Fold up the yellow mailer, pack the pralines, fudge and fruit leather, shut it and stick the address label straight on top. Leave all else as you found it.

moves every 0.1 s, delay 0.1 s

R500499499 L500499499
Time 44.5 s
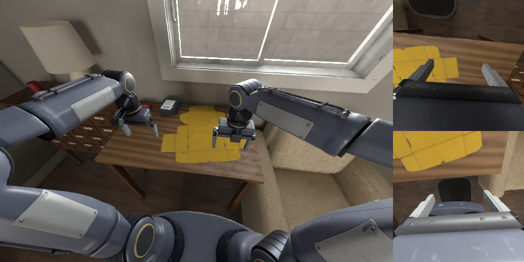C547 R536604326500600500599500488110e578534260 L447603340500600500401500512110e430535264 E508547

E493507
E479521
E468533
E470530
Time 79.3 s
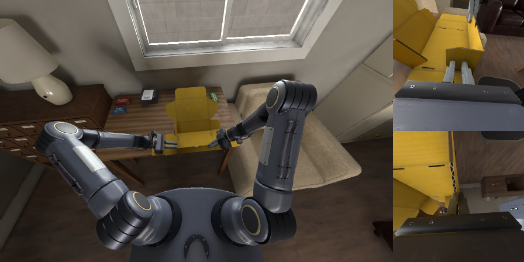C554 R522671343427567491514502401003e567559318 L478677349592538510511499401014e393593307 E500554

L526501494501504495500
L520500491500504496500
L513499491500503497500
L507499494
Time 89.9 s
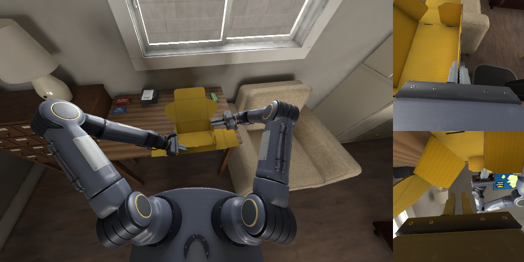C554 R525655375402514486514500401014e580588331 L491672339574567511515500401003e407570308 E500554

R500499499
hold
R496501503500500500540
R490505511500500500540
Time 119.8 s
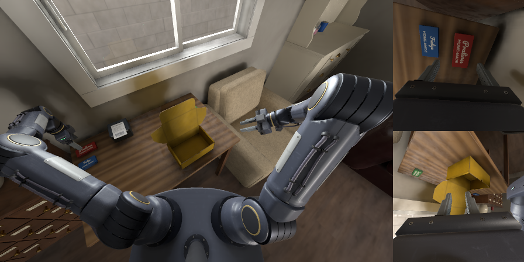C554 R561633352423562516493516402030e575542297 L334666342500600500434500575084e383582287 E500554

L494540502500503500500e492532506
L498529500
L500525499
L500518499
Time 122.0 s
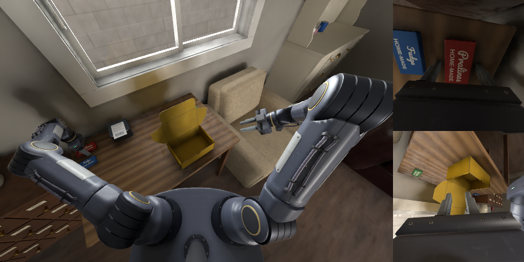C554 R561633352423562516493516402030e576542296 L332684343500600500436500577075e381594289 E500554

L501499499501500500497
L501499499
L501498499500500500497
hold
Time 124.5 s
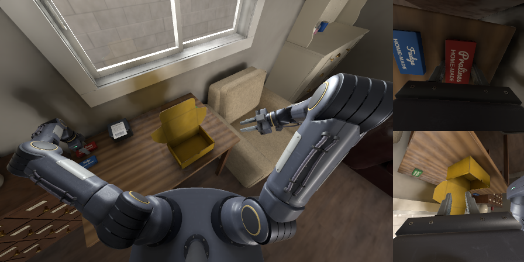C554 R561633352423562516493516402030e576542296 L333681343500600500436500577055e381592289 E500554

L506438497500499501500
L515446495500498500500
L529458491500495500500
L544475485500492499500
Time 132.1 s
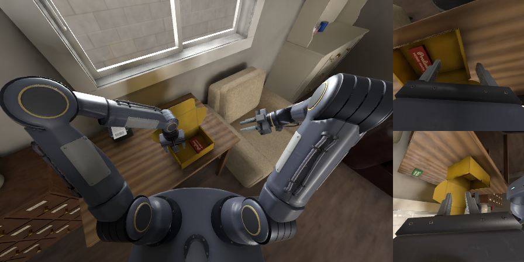C554 R561634352423561516493516402030e575542297 L471655327501600500402501480080e424542288 E500554

L449498465499518500500
L447499469499518500500
L445500476500518501500
L444500485500517501500
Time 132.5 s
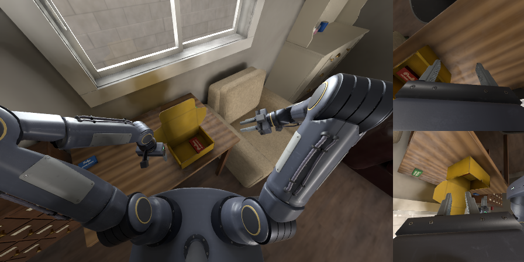C554 R561633352423561516493516402030e575542297 L449654313500600500400500507080e419536268 E500554

L442501495500516500500
L441502503500514500500
L440503507500514501500
L439504508500514501500
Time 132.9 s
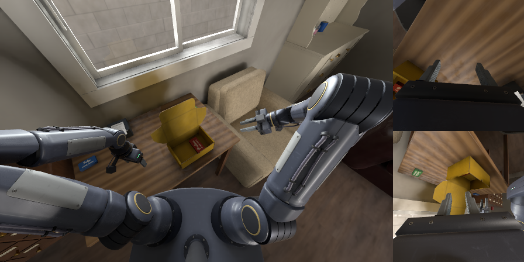C554 R561634352423562516493516402030e575542297 L423655311501600500404501528080e418536262 E500554

L441504508500513501500
L440503508500513501500
L441503508500514501500e478514506
L440503508500514500500
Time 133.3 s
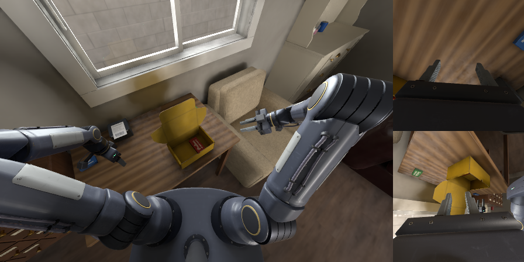C554 R561634352423562516493516402030e575542297 L397657315500600500412500547080e410541264 E500554

L441503508500513500500
L441503509500513501500
L440503509500513501500
L440503508501514501500
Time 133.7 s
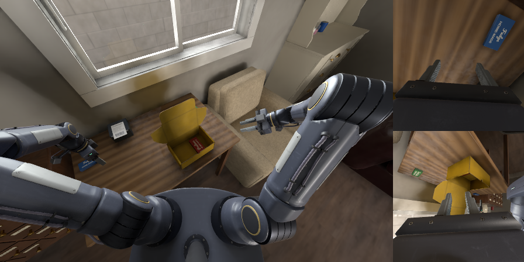C554 R561633352423562516493516402030e575542297 L372658318501600500422501563080e400549267 E500554

L441503508501514501500
L447503507500512501500
L467502505500507501500
L489500501
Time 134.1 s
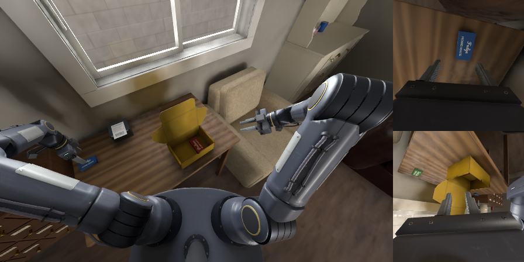C554 R561633352423562516493516402030e576542297 L348660321500600500435500576080e390560270 E500554

hold
hold
L501499500500500500500
hold
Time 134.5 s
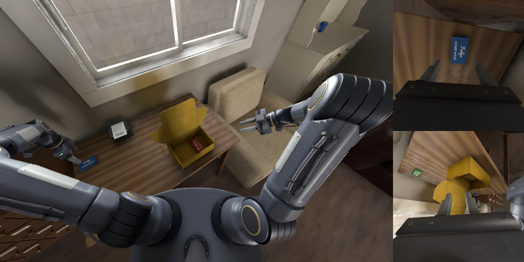C554 R561633352423562516493516402030e576542297 L347660321500600500436500577080e390560270 E500554

L499512499
L497534498
L496545497
L497539499
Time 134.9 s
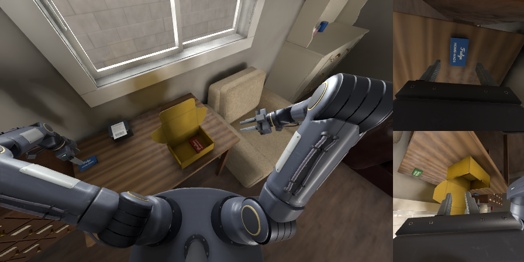C554 R561633352423562516493516402030e576542297 L346670321500600500436500577080e386567273 E500554

L499531499
L501525499e491517502
L501518499e493513501
hold
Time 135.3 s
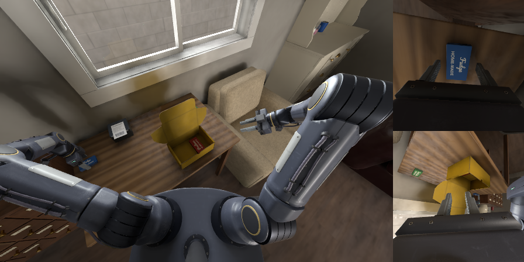C554 R561633352423562516493516402030e576542297 L345683321500600500436500577080e382574274 E500554

hold
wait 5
L501499499
hold
hold
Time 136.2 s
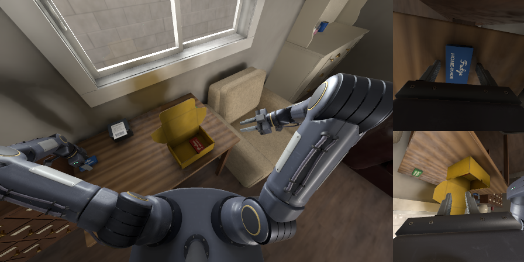C554 R561633352423562516493516402030e576542297 L345684321500600500436500577080e382574274 E500554

L501499500500500500497
hold
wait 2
L501499499501500500497
hold
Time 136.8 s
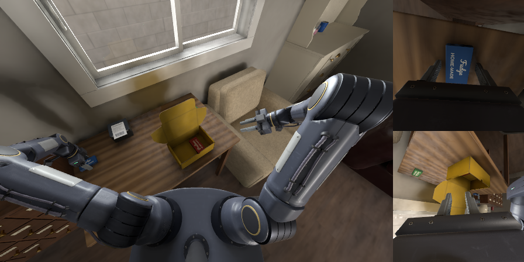C554 R561633352423562516493516402030e576542297 L346684321500600500436500577074e382574274 E500554

L500499499500500500497
hold
L501499499500500500497
hold
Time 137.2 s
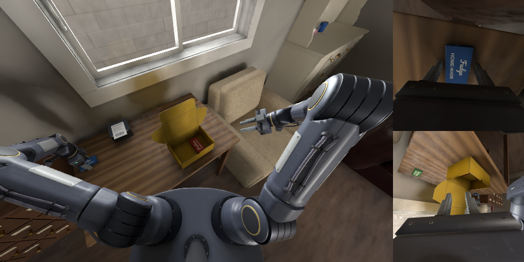C554 R561633352423562516493516402030e576542297 L345684321500600500436500577068e382574274 E500554

L501499499500500500497
L500499499
L500499499500500500497
hold
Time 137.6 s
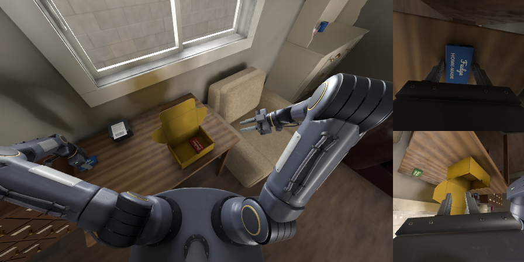C554 R561633352423562516493516402030e576542297 L345684321500600500436500577062e382574274 E500554

L501499499500500500497
hold
L501499500500500501497
hold
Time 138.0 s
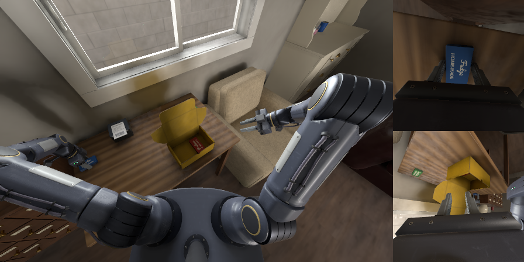C554 R561633352423562516493516402030e576542297 L346684321500600500436500577056e382574274 E500554

L501498499500500500497
hold
L500499499500500500497
hold
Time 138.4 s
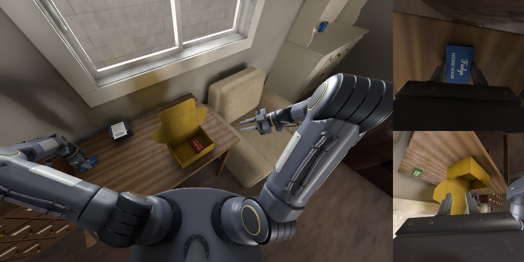C554 R561633352423562516493516402030e576542297 L346684321500600500436500577052e382574274 E500554

L500499500500500500497
hold
L501499499501500500497
L501499499501500500497
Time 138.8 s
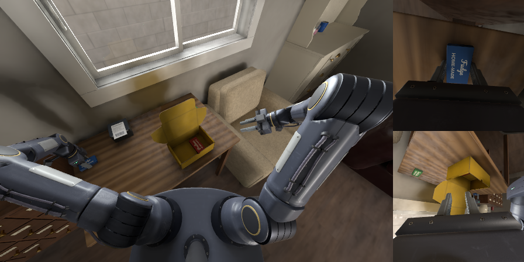C554 R561633352423562516493516402030e576542297 L345684321500600500436500577051e382574274 E500554

L501499499500500500500
L501499499500500500497
hold
L501486499
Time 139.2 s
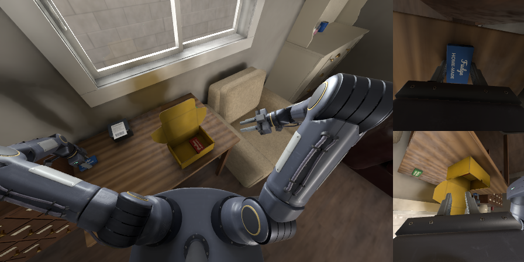C554 R561633352423562516493516402030e576542297 L346684321500600500436500577051e382574274 E500554

L500463499500500500497
L503446499500499500500
L509441498500498500500
L522452496500496500500
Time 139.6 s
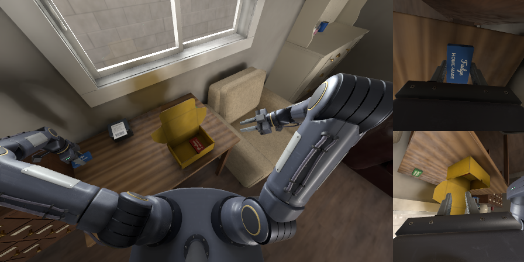C554 R561633352423562516493516402030e576542297 L347665321500600500435500576051e389562270 E500554

L539467495500492500500
L552481493500489500500
L557492491500488500500
L558497491500488500500
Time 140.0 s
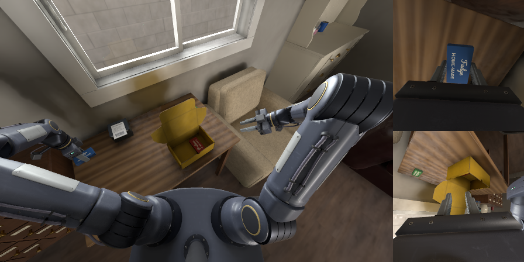C554 R561634352423562516493516402030e575542297 L367656318499600500424499565051e401548266 E500554

L558498491500488499500
L558498491500487499500
L558498491500487499500
L558498492500488500500
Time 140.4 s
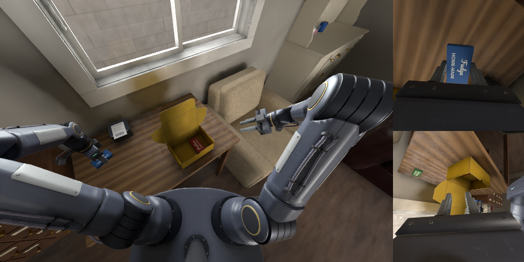C554 R561634352423562516493516402030e575542297 L391655315500600500414500550051e411540264 E500554

L559498492500488500500
L557498491500488499500
L557498491500487499500
L557498492500487499500
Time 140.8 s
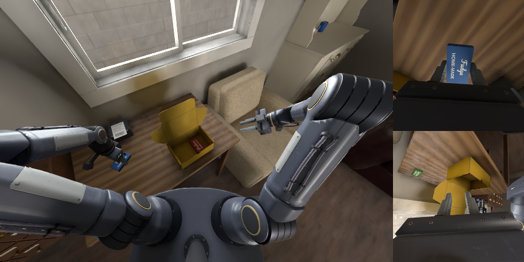C554 R561634352423562516493516402030e575542297 L416655312500600501406499534051e418536261 E500554

L559498492500487500500
L558498495500486500500
L557499501500484499500e497505519
L557500509500482499500
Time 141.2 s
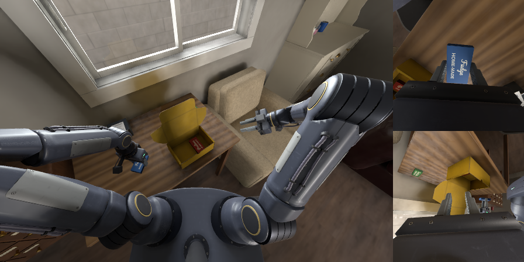C554 R561634352423562516493516402030e575542297 L441654311499600501401499514051e419536265 E500554

L555501519500479499500
L552501527500477499500
L548502531500476499500
L548502533500476499500
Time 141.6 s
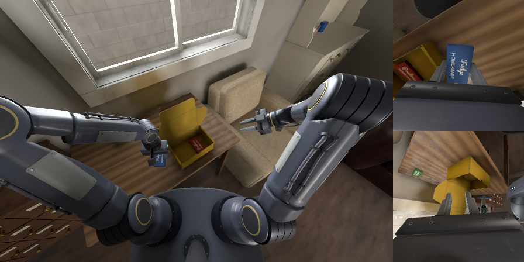C554 R561633352423562516493516402030e575542297 L464655321499600500402499481051e422541285 E500554

L547502533500476499500
L548502534500475500500
L546501533501476500500
L536501526501481499500e524513526
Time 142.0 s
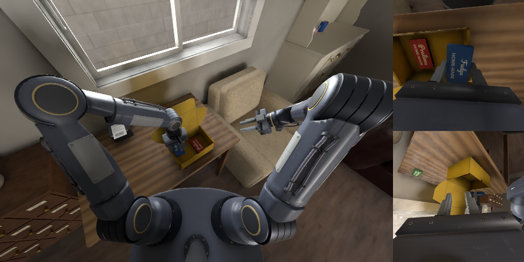C554 R561634352423562516493516402030e575542296 L484656336499600500415499448051e435546302 E500554

L516500512
hold
L498499499501500500500
L499499499
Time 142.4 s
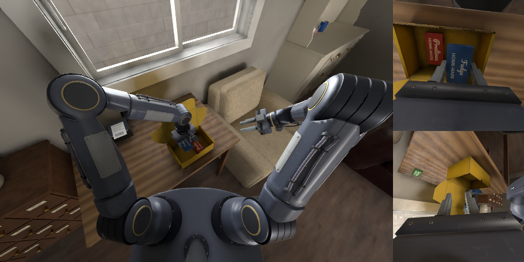C554 R561633352423562516493516402030e575542296 L488656340500600500419500441051e437548306 E500554

hold
L499510499
L499530499
L499541500
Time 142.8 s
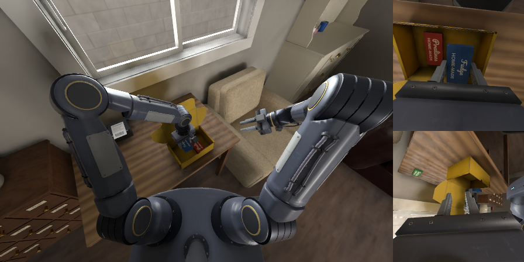C554 R561633352423562516493516402030e575542297 L488662340500600500419500441051e439551309 E500554

L500542500
L500536499
L499526499
L499519499
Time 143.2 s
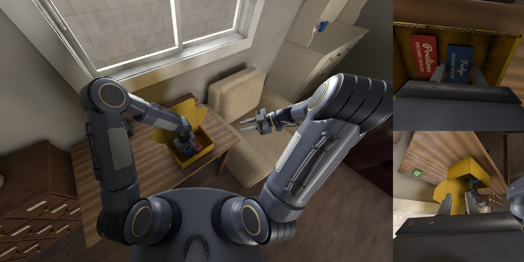C554 R560633352423562516493516402030e575542296 L488678340500600500419500441051e445558317 E500554

L500516499e503512510
L500512499e501510508
L499505499e501505503
Le500501501
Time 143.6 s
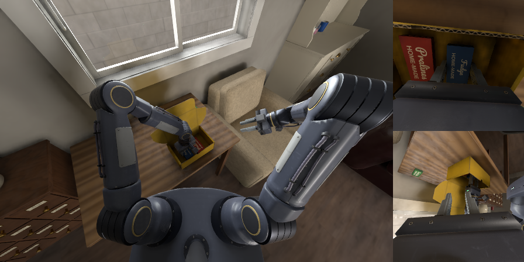C554 R560633352423562516493516402030e575542296 L488683340500600500419500441051e446561320 E500554

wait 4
L499500500
hold
hold
L499500500500500500514
hold
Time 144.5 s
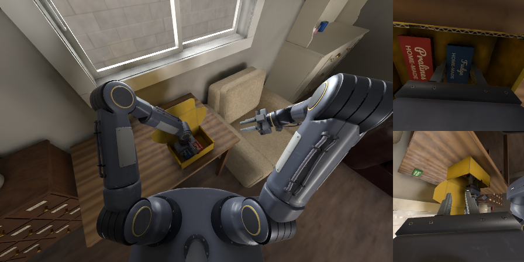C554 R560634352423561516493516402030e575542297 L488683340500600500419500441051e446562320 E500554

hold
hold
hold
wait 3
R512508488504488492540 L499475498
